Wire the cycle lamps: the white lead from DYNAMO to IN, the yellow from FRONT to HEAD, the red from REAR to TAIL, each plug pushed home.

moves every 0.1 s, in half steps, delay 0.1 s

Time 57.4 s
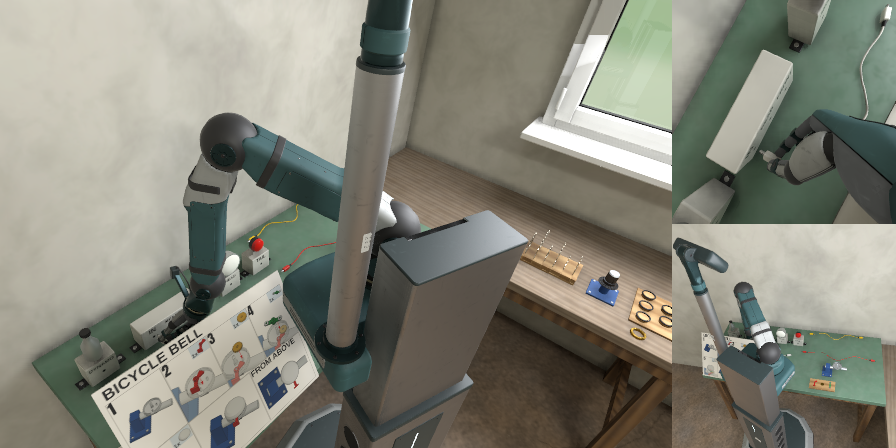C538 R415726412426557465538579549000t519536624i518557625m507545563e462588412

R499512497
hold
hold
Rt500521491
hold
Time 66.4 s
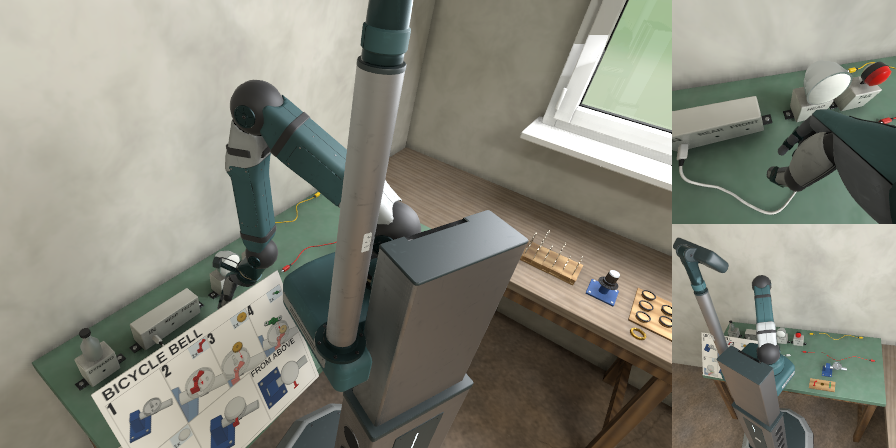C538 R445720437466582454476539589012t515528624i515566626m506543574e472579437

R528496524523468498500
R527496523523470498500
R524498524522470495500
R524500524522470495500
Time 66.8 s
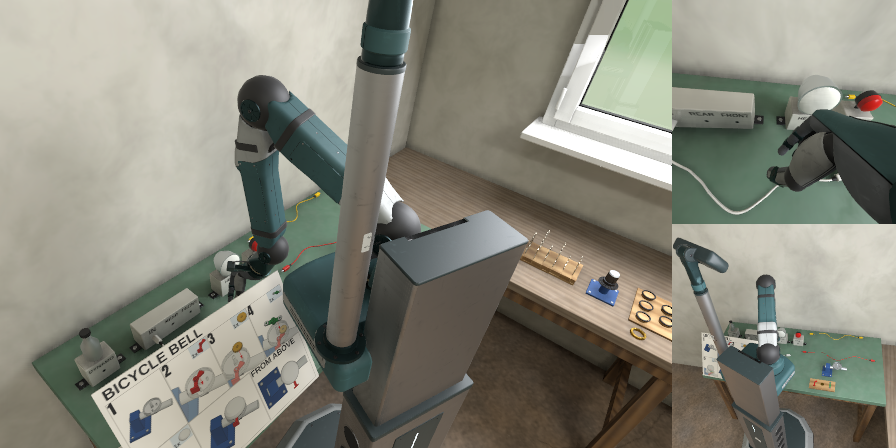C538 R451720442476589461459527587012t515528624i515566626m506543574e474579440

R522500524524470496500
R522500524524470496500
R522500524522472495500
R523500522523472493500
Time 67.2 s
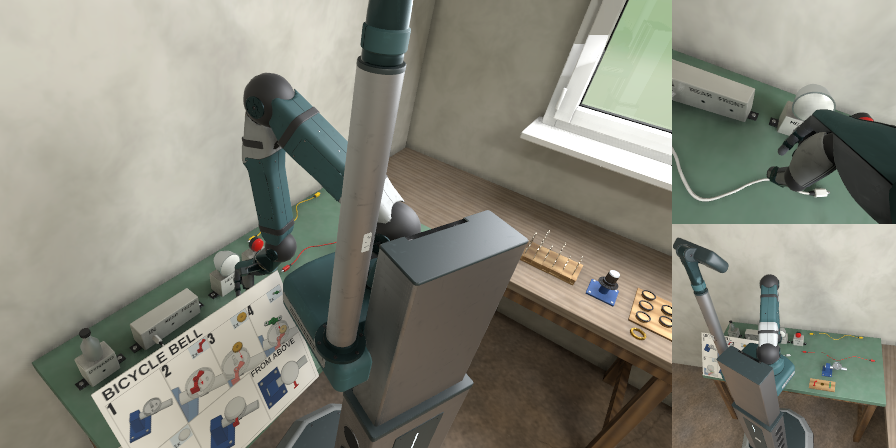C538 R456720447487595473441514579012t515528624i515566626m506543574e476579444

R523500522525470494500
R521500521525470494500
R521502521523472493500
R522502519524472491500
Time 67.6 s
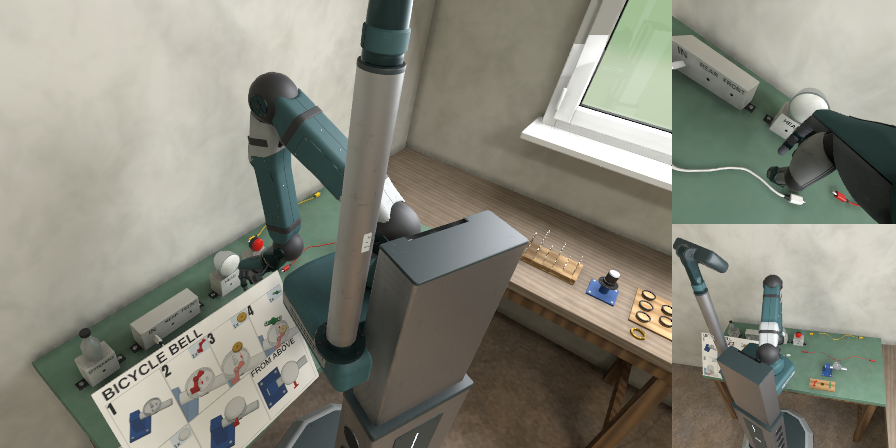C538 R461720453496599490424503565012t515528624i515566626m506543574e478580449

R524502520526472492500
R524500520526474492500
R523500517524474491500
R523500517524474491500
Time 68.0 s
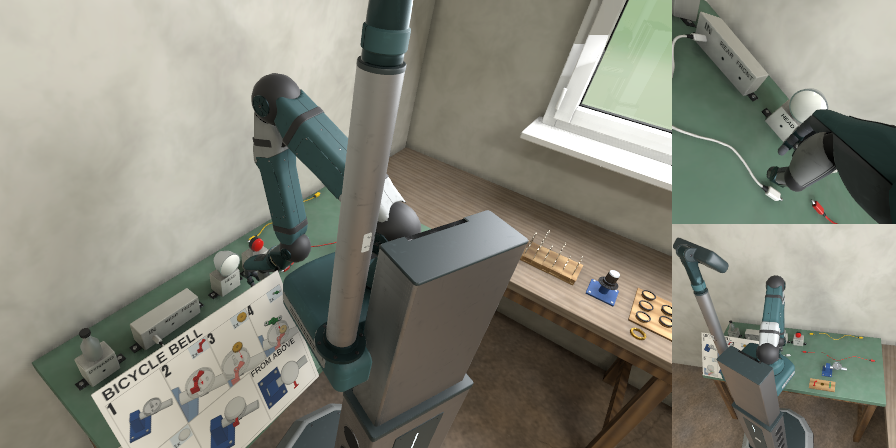C538 R466721457503600509412498548012t515528624i515566626m506543574e479582452

R521502516524476491500
R519502516521480492500
R515502511516486494500
R510500507509490495500
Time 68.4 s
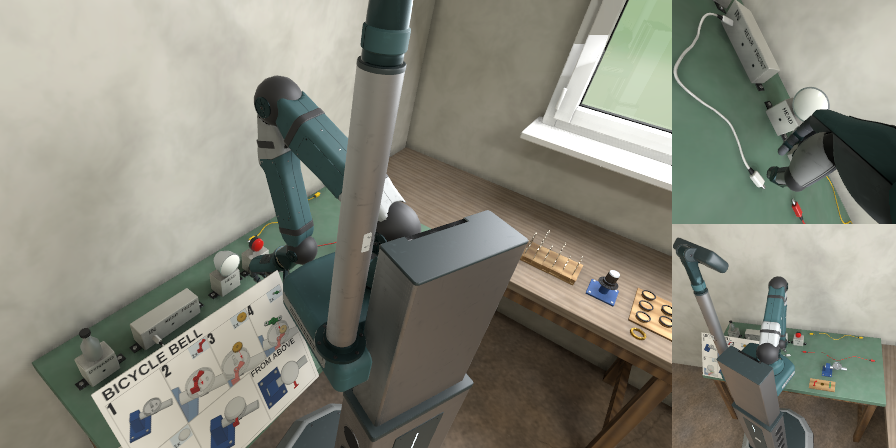C538 R470721461506597524406497534012t515528624i515566626m506543574e479584454

R505500504506494496500
R503500504
hold
hold
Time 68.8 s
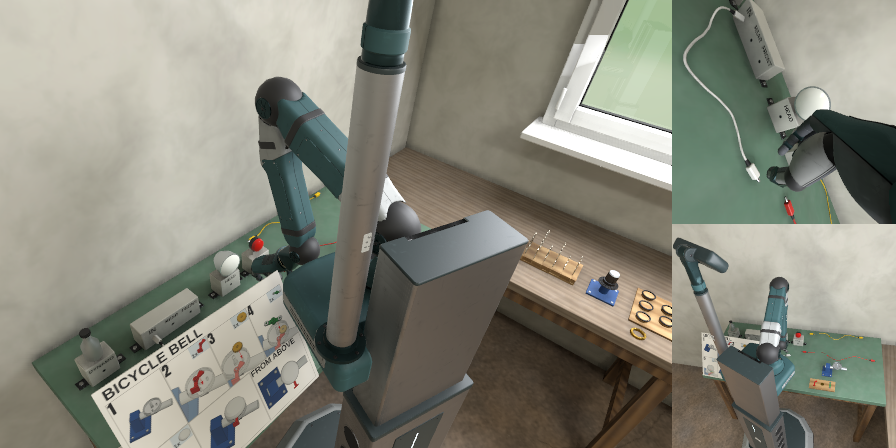C538 R472721462507595529404498529012t515528624i515566626m506543574e480585455

hold
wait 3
R504508497
R507516494
R509530495
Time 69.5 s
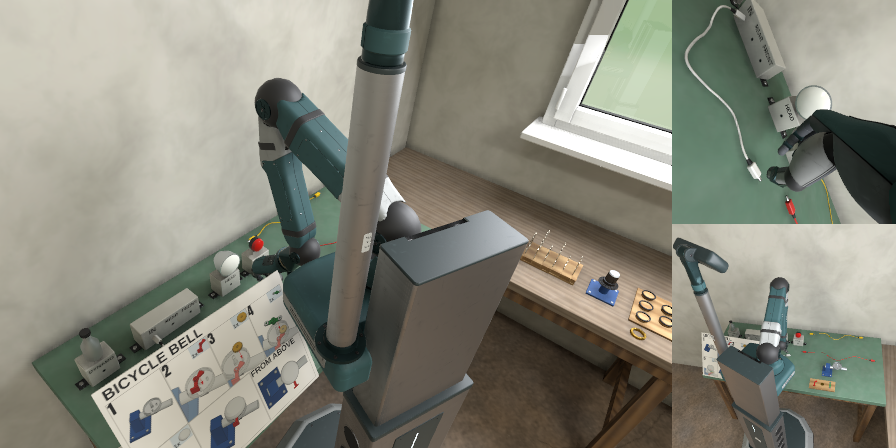C538 R472722462507595529404498529012t515528624i515566626m506543574e479585456

R509538495
R507542499
R504538502
R503530504
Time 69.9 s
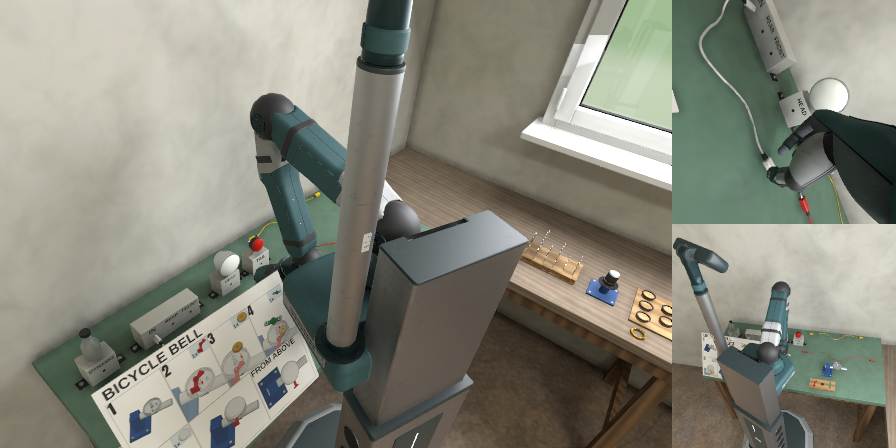C538 R474730461507595529405498530012t515528624i515566626m506543574e476594459

R501520503
R502508501500500500500
R500502500
hold
hold
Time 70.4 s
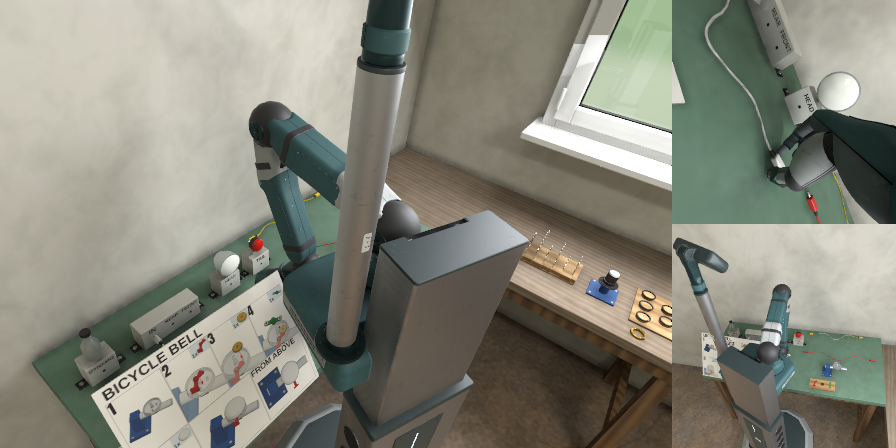C538 R474733462507595529405498530011t515528624i515566626m506543574e475599460

Rt500504501i500494500
hold
R500502500i500494500
Rt501507500i501494500
Rt501507499i501494500
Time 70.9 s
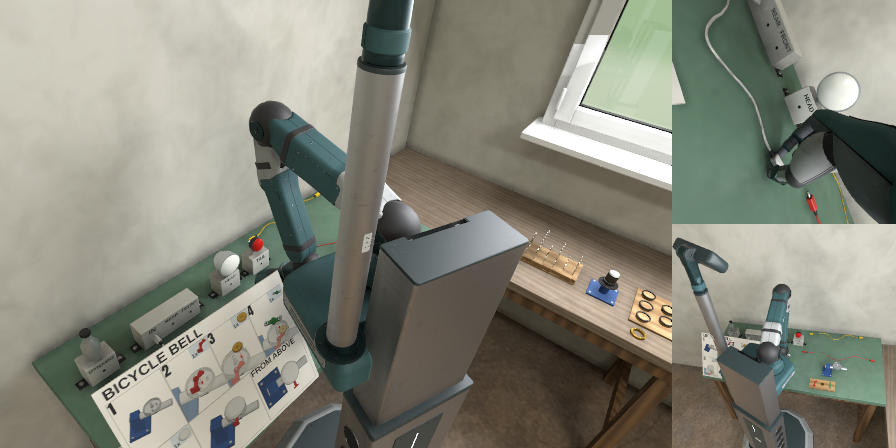C538 R474733462507595529405498530006t514530625i516560626m506543574e475599460

Rt501508499i501494500
Rt501504499i500497499
Rt502513496i502489496m500500499
Rt503522492i503481491m500500497
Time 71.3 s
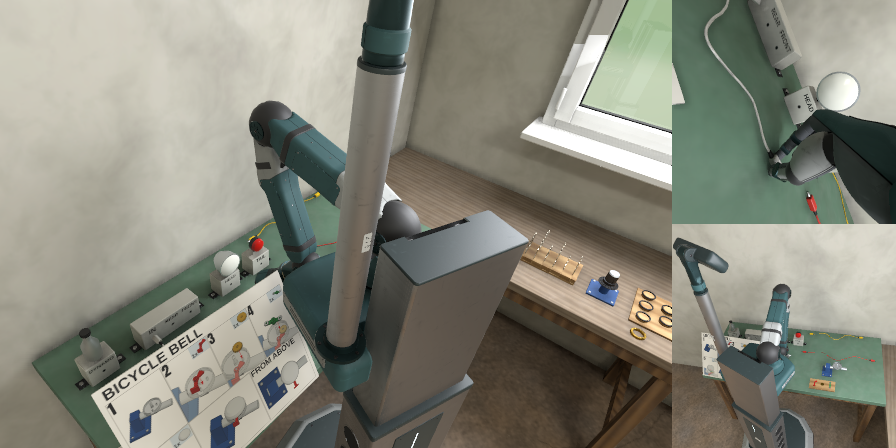C538 R474733462507595529405498530002t514533625i516557626m506543574e475599460

Rt504527489i505475488
Rm500500497
Rm500500497
Rm500500497
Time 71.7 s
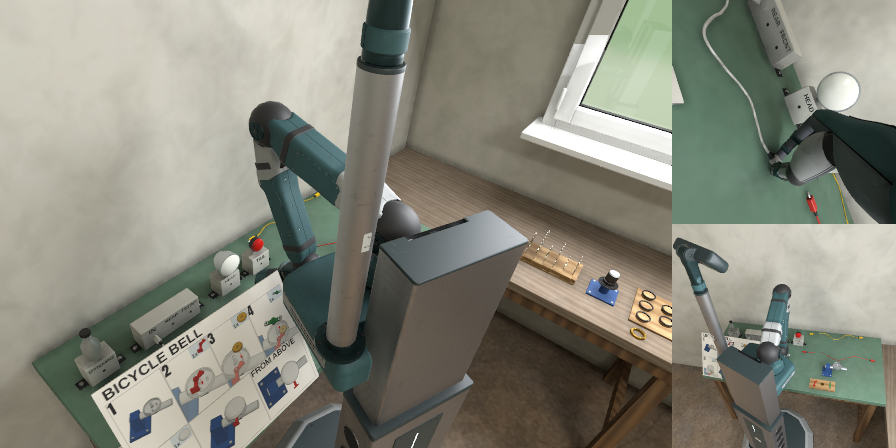C538 R474733462507595530405498530000t513535624i516555625m506544571e475599460

Rm500500497
R501496498
R501484498t506525490m500500497
R490466493498496499500t506522492i504479491m500500497
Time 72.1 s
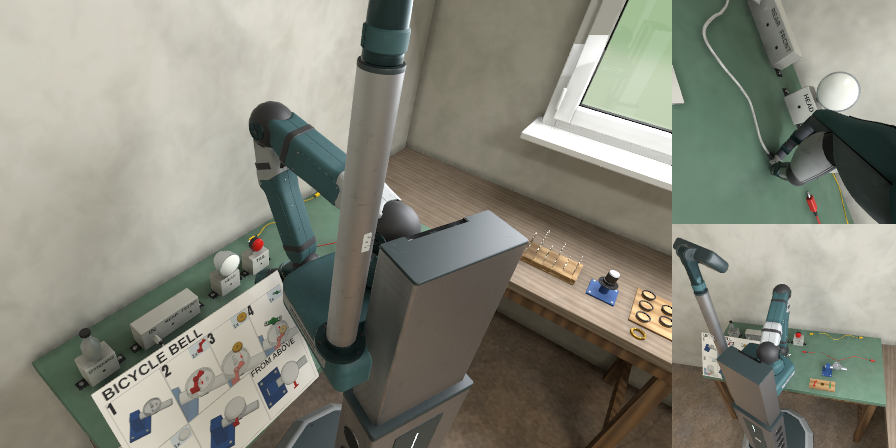C538 R474732462507595529405498530000t512535624i516555625m507544568e475598460

R476446485494492495500t505515495i502486494m500500497
R456442475490486489500t505512497i502488496m500500497
R436450466485480480500t504513496i502487495m500501498
R421456456483476474500t504516495i503484494m500501498
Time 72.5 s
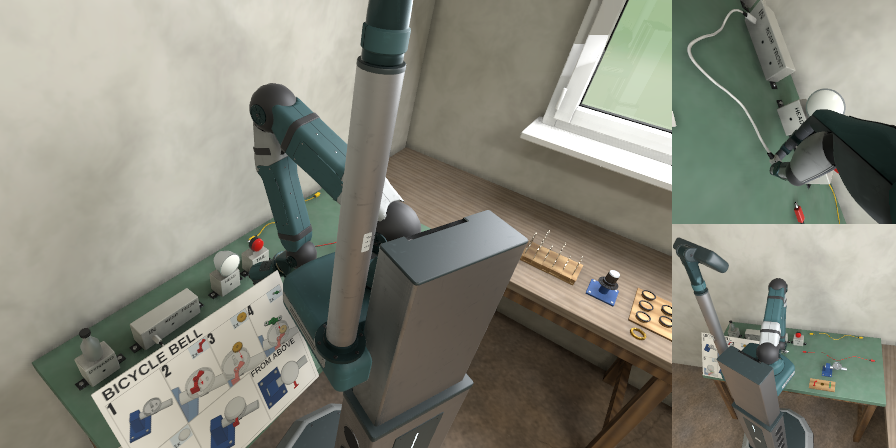C538 R468722458511596525403505523001t514534625i516556626m507544564e478580448

R417458446483474474500t504519493i503482492
R419454433487472476500t504522492i504480491
R425450425490472480500t504524491i504478490
R429448420493470481500t505526490i505476489
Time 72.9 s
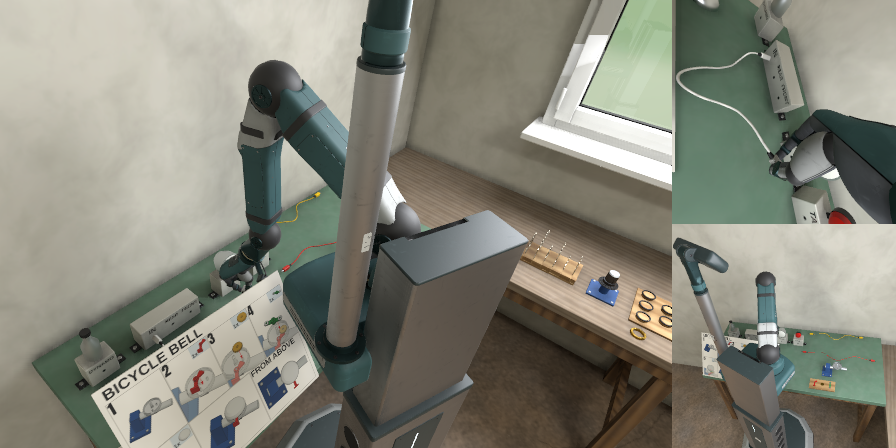C538 R452713446523595519403523502001t514534625i516555625m507545563e480567432

R432450415496468485500
R431454412497468488500
R428458413499466488500
R426464412502464492500
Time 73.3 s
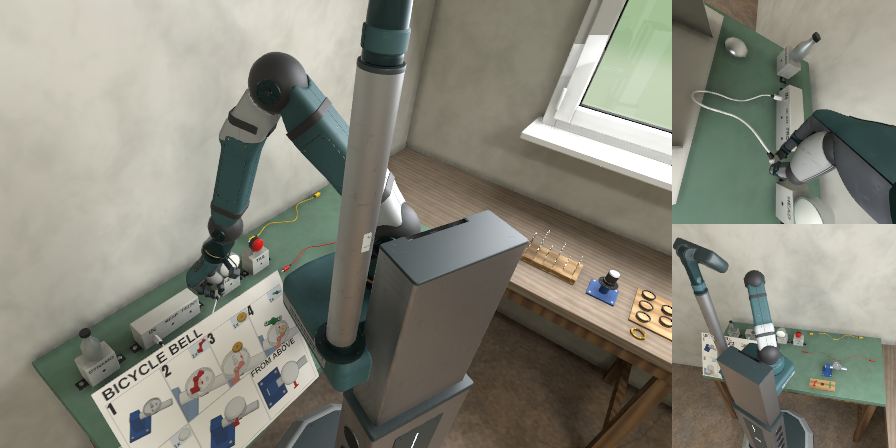C538 R440704432528593522407532483000t514535625i516555625m507545563e482563422

R423472413503462495500
R425486414504462497500
R427502415505462498500
R431520417505462498500t505524491i504478490
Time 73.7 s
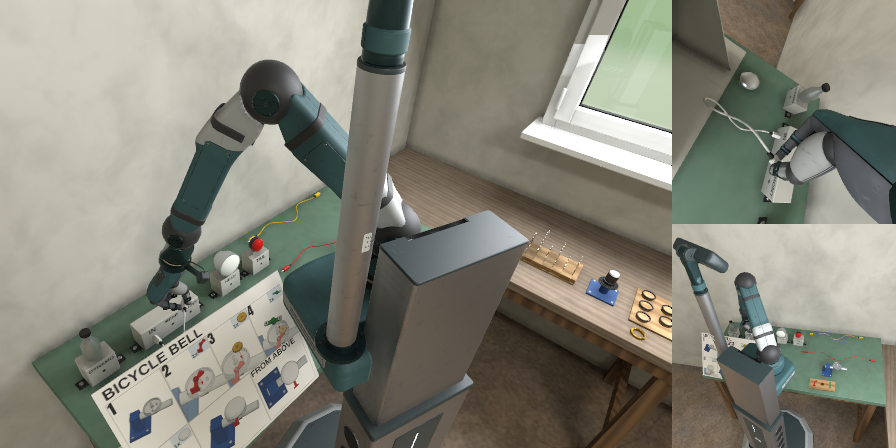C538 R422698414525591533418538457000t514535625i516555625m507545563e478566410

R434534419504462500500t506526490i505476489
R437548422506464501500
R436560428505464503500
R437568435505466503500i505476488
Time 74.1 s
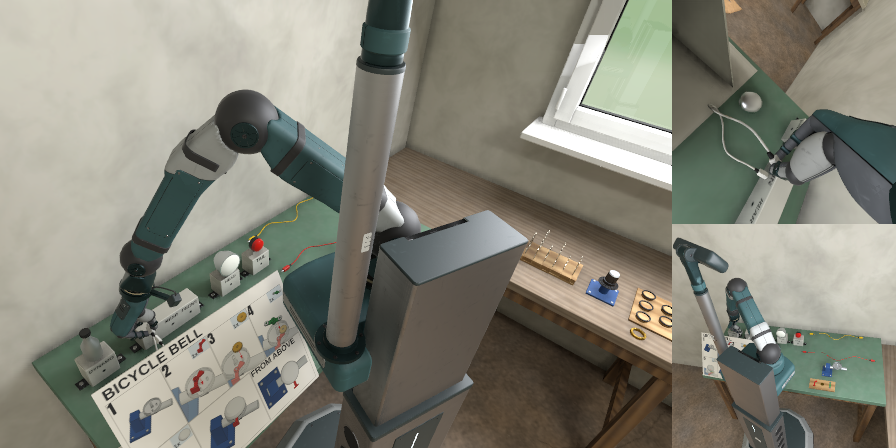C538 R409704400517589542431541440000t514535625i516555626m507545563e471574403

R440574443505468503500
R448572451505472503500
R458566463505476504500
R472552476503484504500
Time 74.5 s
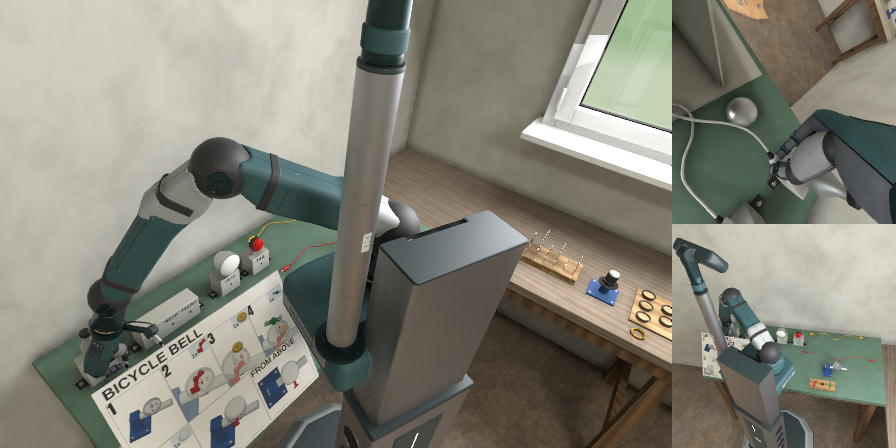C538 R395720387505587549448544427000t514535625i516555625m507545563e460595394

R484536486501492503500
R494520493t505523491i504479491
R499510497t504516495i503486495
R500504500t504513496i502489496
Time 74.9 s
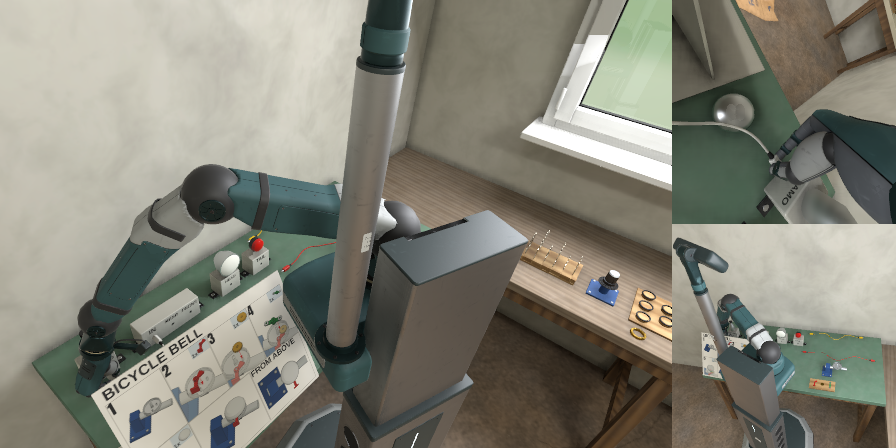C538 R392727384501587550452544424000t514535625i516555625m507545563e458601393

hold
Rt503512496
hold
hold
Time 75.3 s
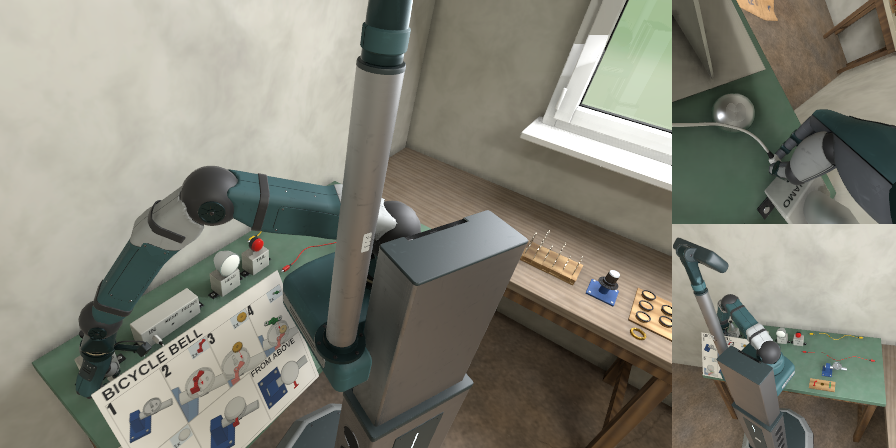C538 R392728384501587550452544424001t515535625i516556626m507545563e458601393

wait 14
R497498501499502502500t503515495i502486494
R494498504497504505500t503516495i502485494
R491498505497506505500
R492498507498506504500
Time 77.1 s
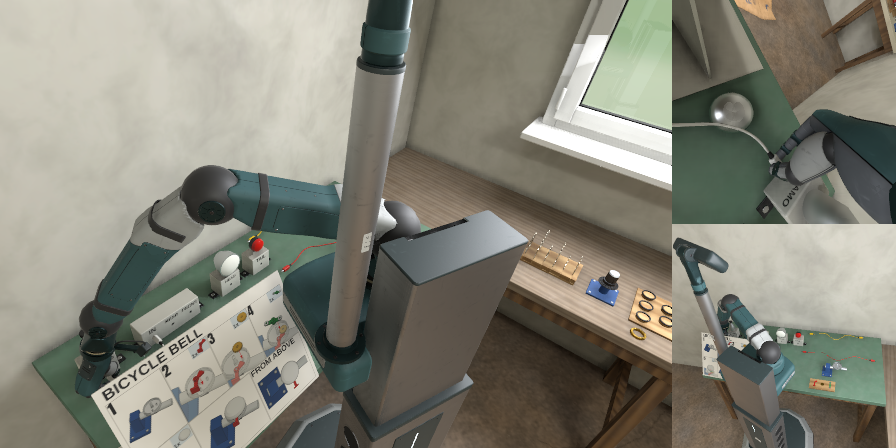C538 R391727385500587549450543425001t514534625i516555625m507545563e458601393

R492500507
R490500507499502502500
R489500508
R491500509502498501500
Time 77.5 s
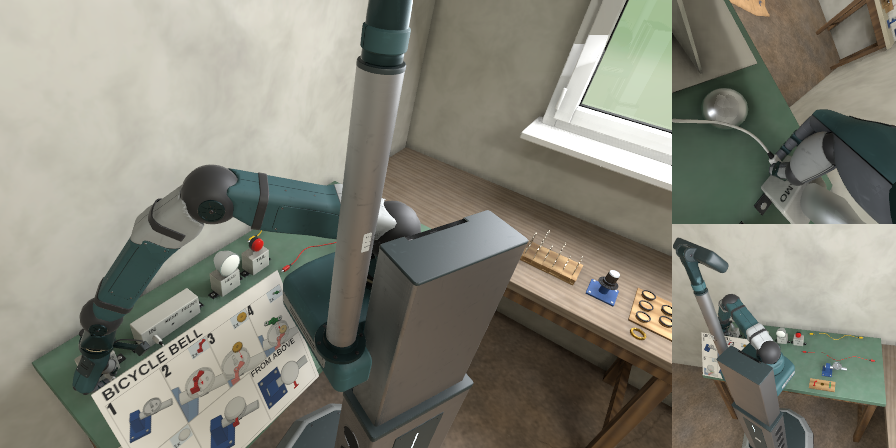C538 R389727386500587548447541426001t514534625i516555625m507545563e458602394

R492500507t503517494i503484494
R491500509502498501500t503521493i504481492
Rt503524491i504478490
Rt502526489i505475488
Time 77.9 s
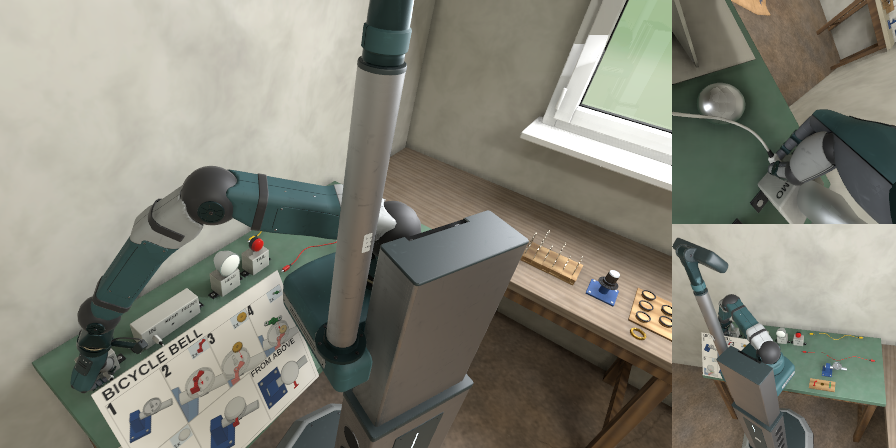C538 R388727387499587549448541425001t516534625i516555625m507545563e458602395

Rt502528488i506472486
Rt502531486i506470484
Rt502532486i506469483
R495500506t502532485i507468482
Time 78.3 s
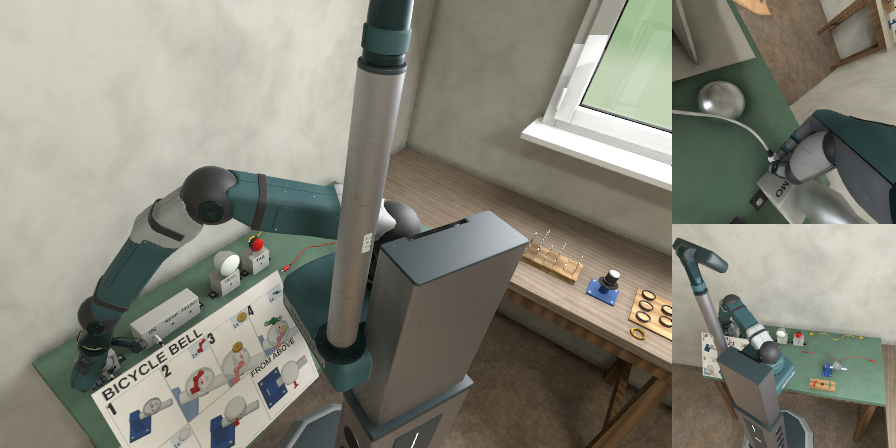C538 R388727387499587549448541425000t517535624i516555625m507545563e458602395

R491500509t502533485
R487500514500502500500
R486500516
R485500517500502500500
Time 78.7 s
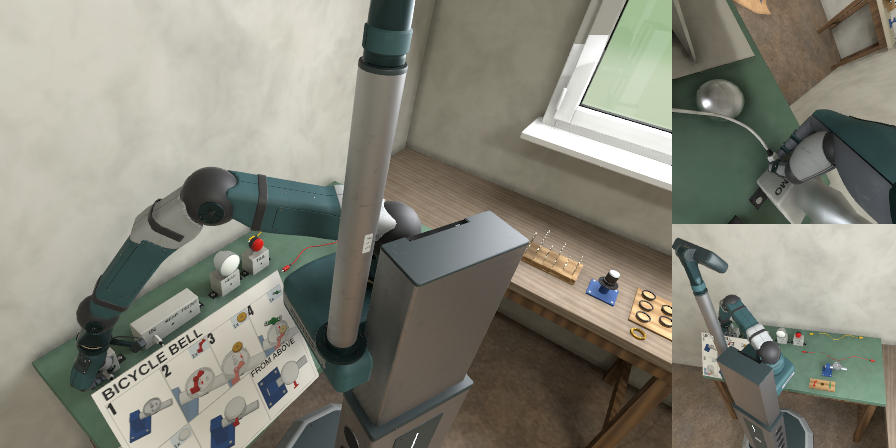C538 R387727388500587549447542426000t517536625i516556626m507545563e457603396

R489502515
Rt502533484
hold
R495500506
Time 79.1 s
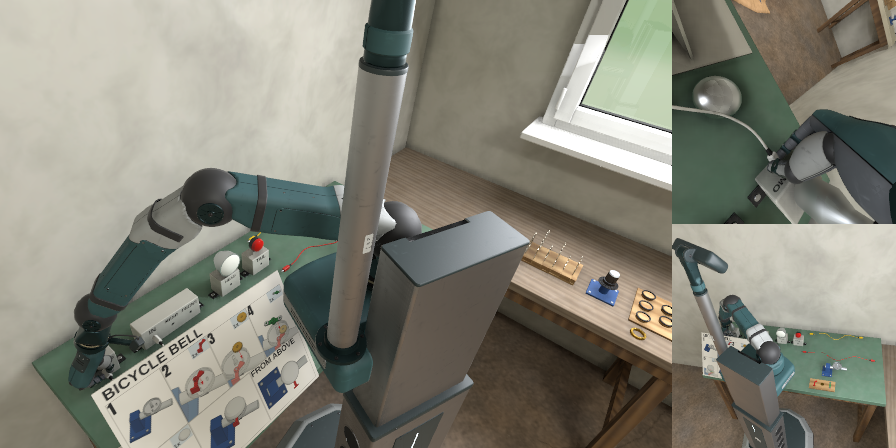C538 R386727389500587549447542426000t518536624i516556626m507545563e457604396

R499500502
R501500498499498502500
R502500496
R501500498500498500500
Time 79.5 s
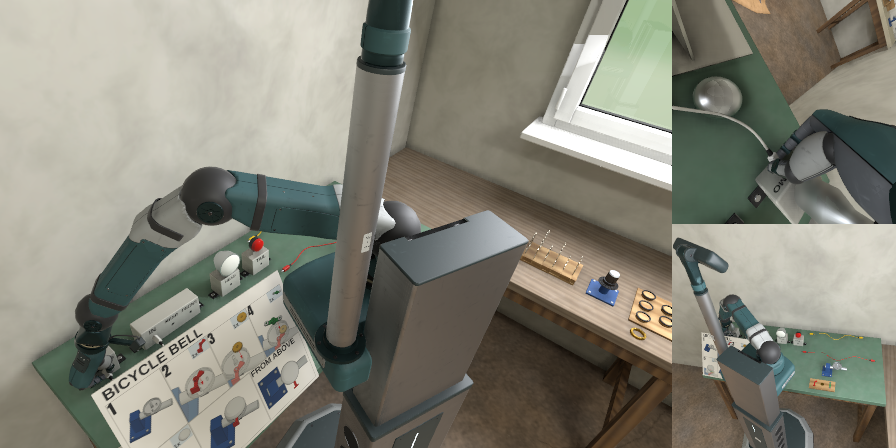C538 R387727388500587549448542426000t518536624i516556626m507545563e457603396

hold
R501500498t501527488i505474487
Rt501520493i504481492m500501499
Rt501518493i503483493
Rt501521492i502479491
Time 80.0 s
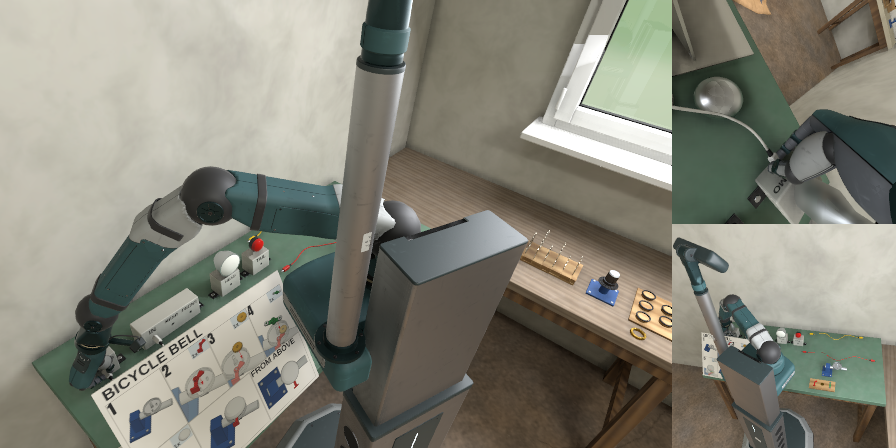C538 R387727388499587549448542426001t518535625i519556626m507545562e457603396

Rt501525490i501476489
Rt501520492i502481491m500500501
Rt500507498i499492497m500500501
R501500498t500499500i500501500m500499500
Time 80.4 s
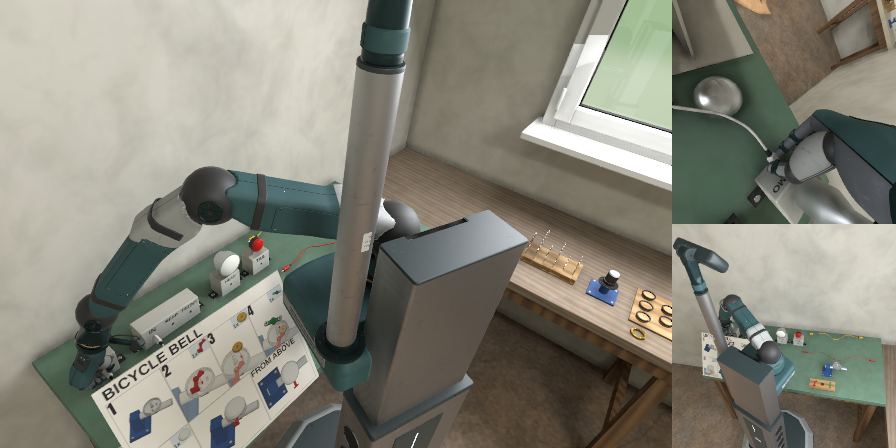C538 R387727388499587549448542426001t518535625i517556626m507546562e457603395

Rt501497500i501503500m500500499
Rt500495500i500505500
Rt499493499i499509499m500499505
Rt498494500i498508500m500498508
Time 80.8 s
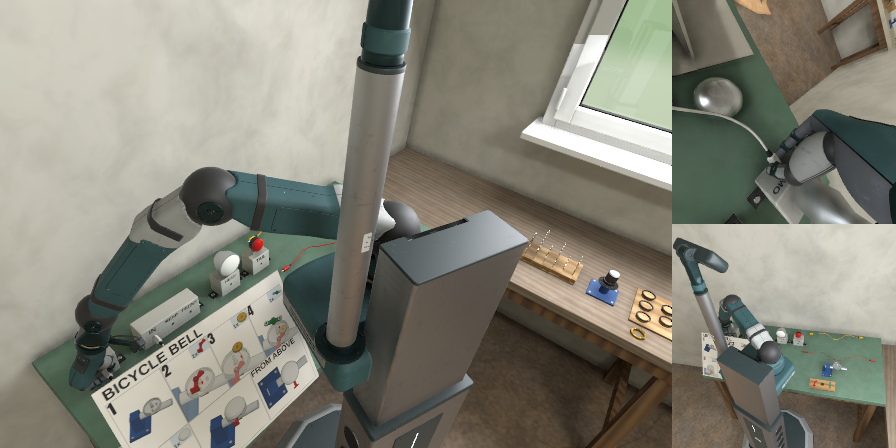C538 R387727388499587549448542425007t518531625i518560626m507546562e457603395

Rt498498500i498505500m500500507
Ri498501500m500500506
Rt499502500m500500502
R501498498m500500502
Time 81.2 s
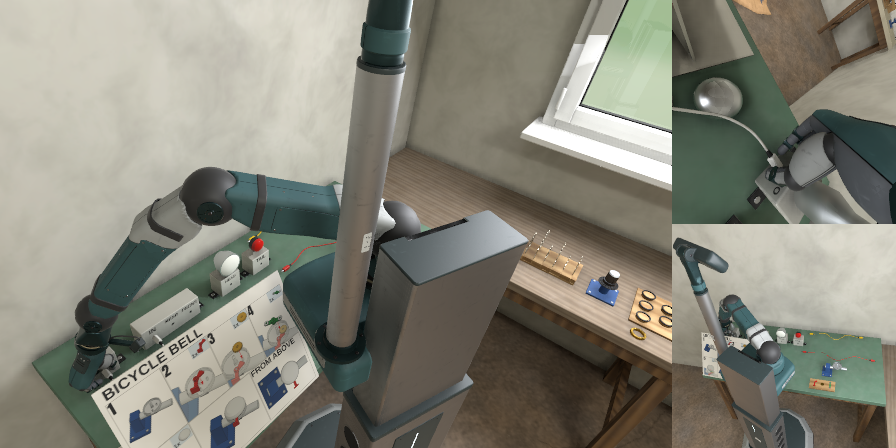C538 R387727388499587549448542425013t516527625i516566626m507544569e457603395

R504490497m500500502
R508478497499502502500
R522460506496508503500m499500502
R538446518496514505500m499500502
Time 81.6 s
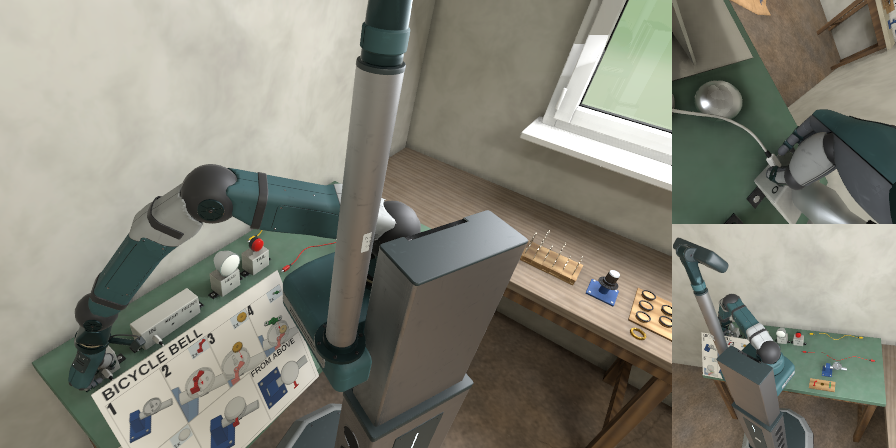C538 R387725387499587549448541426012t515528625i515566625m507544572e458601395

R554436536493524506500
R561434553490530507500
R557440571491532505500
R548450586493534506500
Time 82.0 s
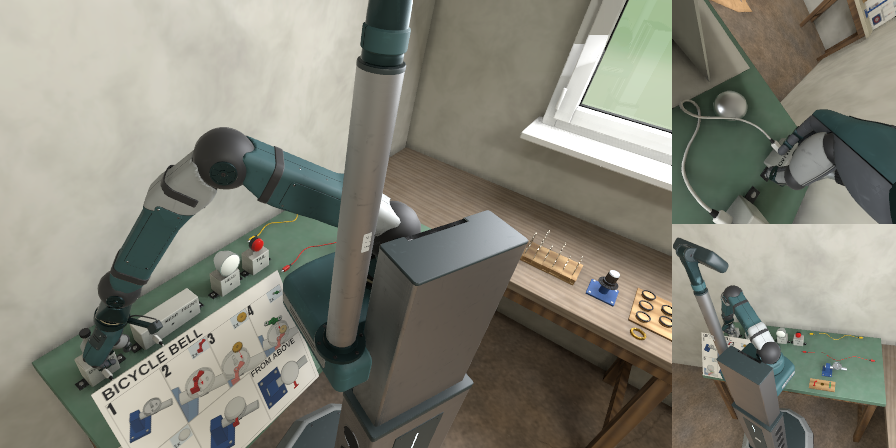C538 R399711396503590544433534434012t515528625i515566625m506544574e467580402

R538460597493534506500
R533466604496534505500
R531470607496534505500
R528474610496534505500
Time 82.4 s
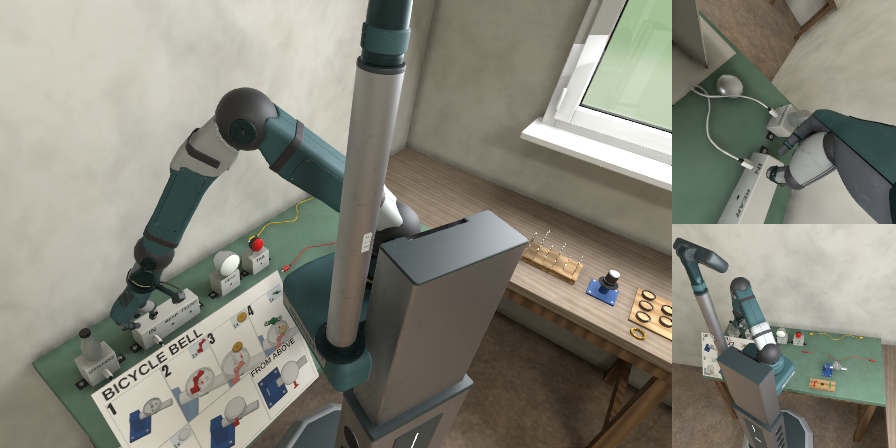C538 R407704412508592538419529449012t515528625i515566625m506544574e472572410

R527476612496534505500
R526478614497534505500
R527480612497534505500
R529482613497534505500
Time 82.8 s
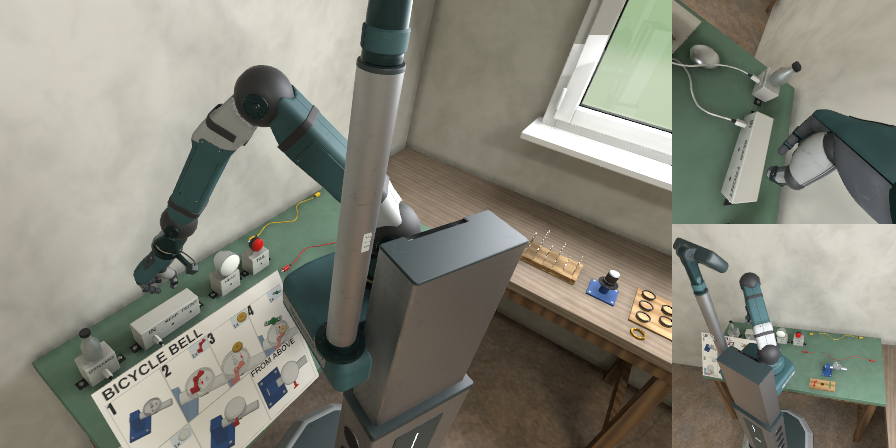C538 R413698437514594532406523473012t515528625i515566625m506544574e479566423

R529486613497534505500
R531490614498534508500
R533494613498534508500
R538498613498534508500
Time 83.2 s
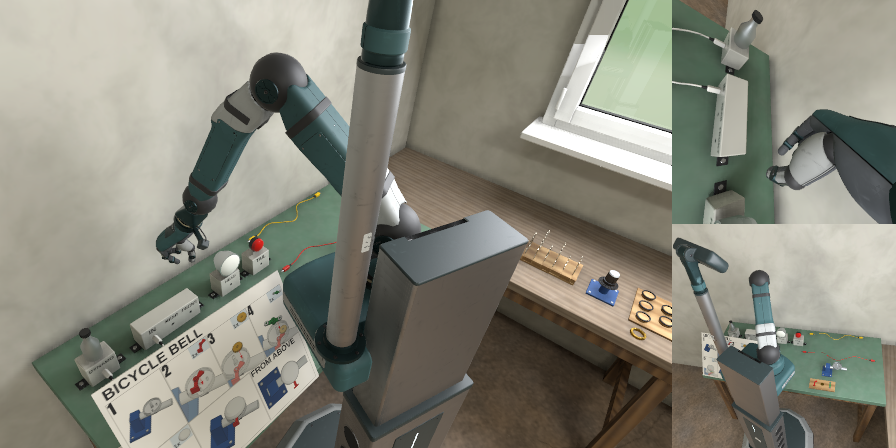C538 R419695459517595526402518497012t515528625i515566625m506544574e483565433

R541506610498536508500
R545514607498536508500
R549524602498536510500
R555530599499536511500
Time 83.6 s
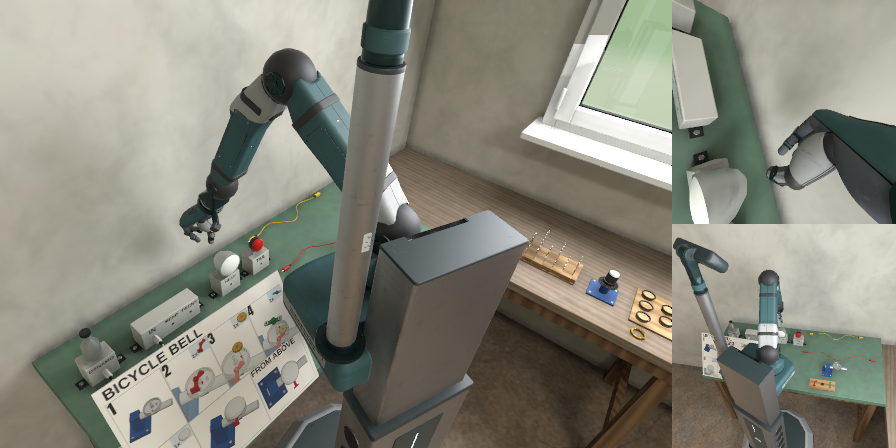C538 R426697478517597520403513519012t515528625i515566625m506544574e486567442

R557538595499534511500
R556542592499534511500
R554546592498534510500
R554546592499534511500
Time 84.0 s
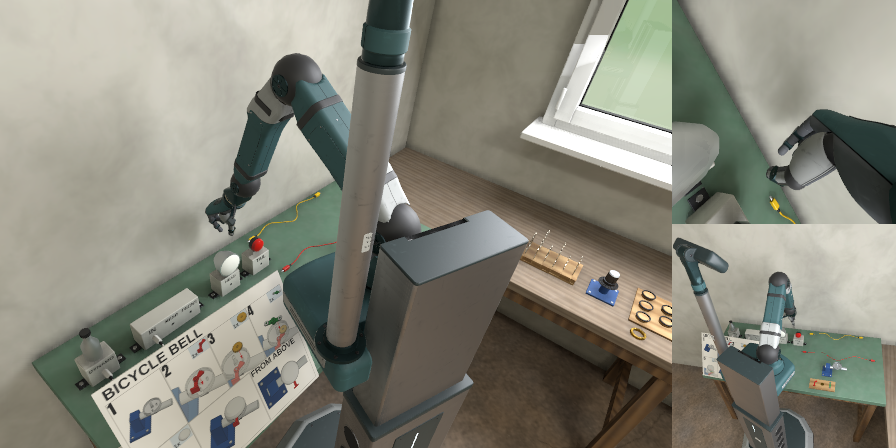C538 R437704498514598515410506544012t515528625i515566625m506544574e488572453

R553546591499532511500
R548546586499530511500
R542542575500526509500
R536534561500522509500
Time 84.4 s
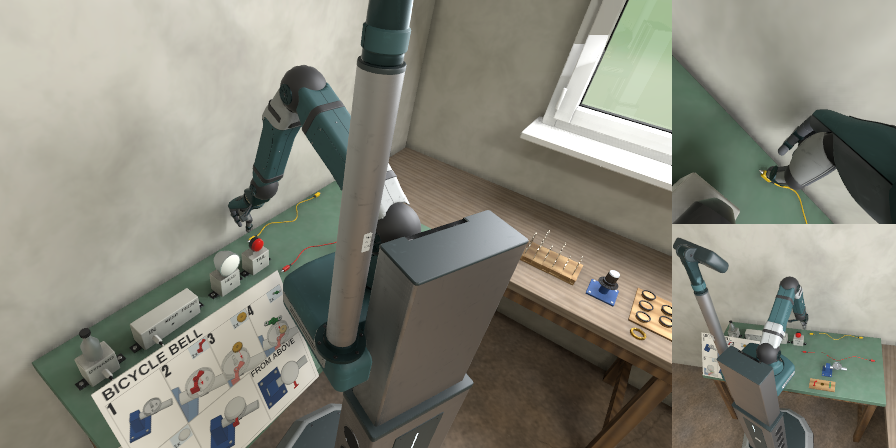C538 R448715518509599510425500566012t515528625i515566625m506544574e492584468

R524522542500514504500
R517514526501508503500
R509508513501504503500
R506504507
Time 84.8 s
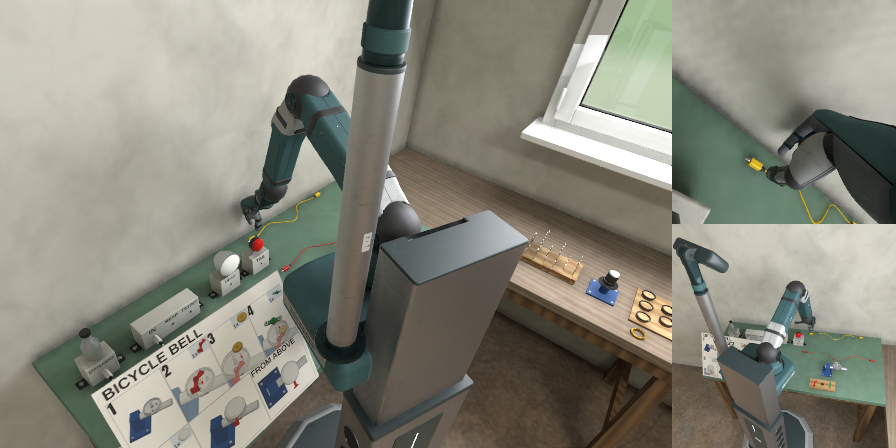C538 R452719525506599509431498572012t515528625i515566625m506544574e494588471

hold
R502500501500500500500
hold
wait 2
R497508501500498500500
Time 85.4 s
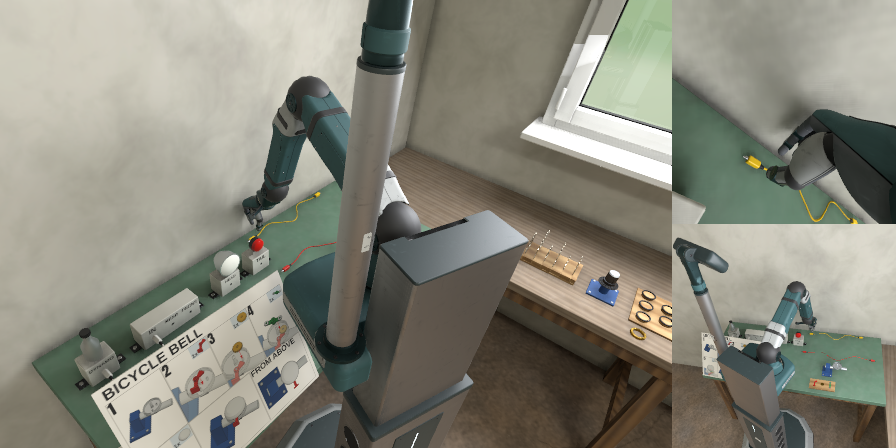C538 R453720526506599509432497573012t515528625i515566625m506544574e494588472

R494518499501496498500
R494532499503494499500
R494540499503494499500
R496544500501496498500
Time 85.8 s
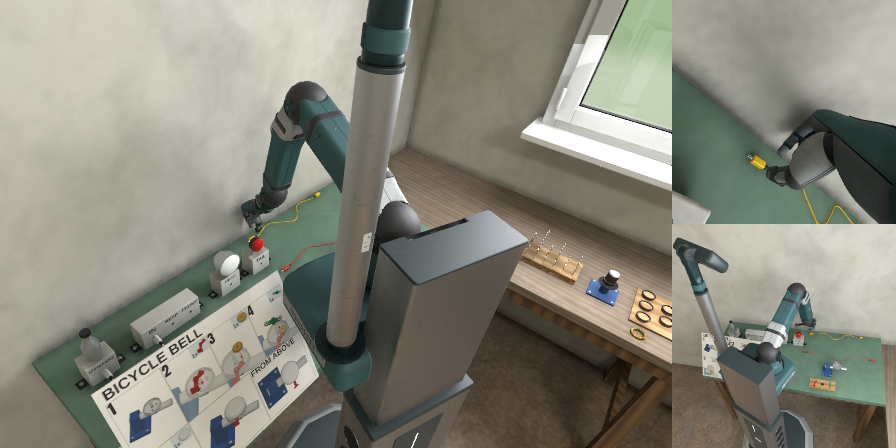C538 R452726526507599511429497571012t515528625i515566625m506544574e492594473

R496540503
R499532502
R500520500
R501510498
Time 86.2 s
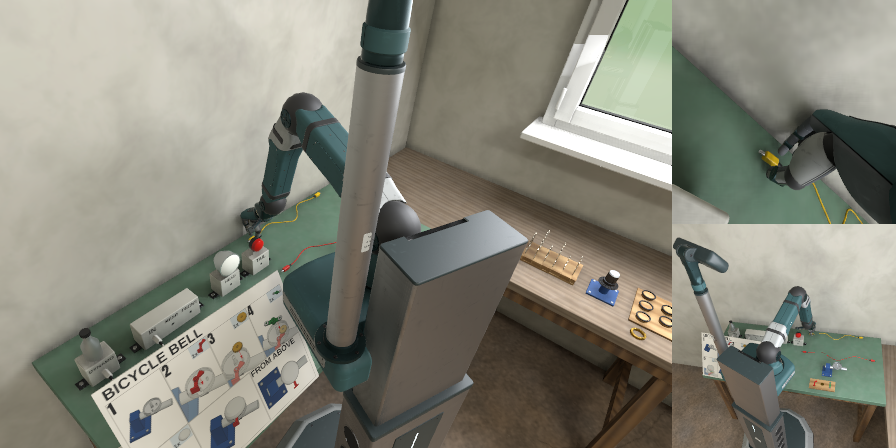C538 R451732526508599511429498570012t515528625i515566625m506544574e491599475

hold
hold
R500500500502498501500t500504500i500495500
R501500498503498499500t500504499i500496499
R501500498500500500500t501509498i501492498m500500497
